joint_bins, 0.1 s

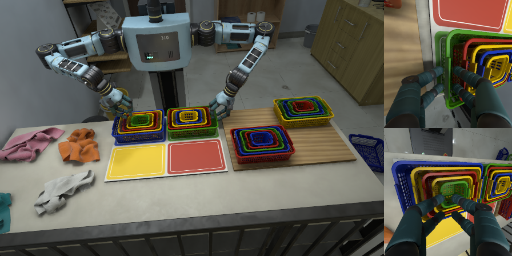R joints 82 76 -86 132 100 -68 -37, 356 -165 136, 0 42 -91, 0 91 42, 12, tips 19 -14 132, 19 14 131, -19 14 131, -19 -14 131. L joints 70 89 -87 127 -80 62 -58, 353 251 74, 1 -42 -91, 0 -91 42, 16, tips 19 16 131, 19 -16 131, -19 -16 131, -19 16 131. Torso joints 671. Base. Camera 1187 117 806, -72 1 -70, 6 100 -5

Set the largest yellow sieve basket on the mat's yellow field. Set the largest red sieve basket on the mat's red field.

128 110 127 125 120 129 145 25 128 128 128 128 128 128 128 128 128 128 128 128 132 130 132 130 133 135 130 39 128 128 128 128 128 128 128 128 128 128 128 128 128 128 128 128
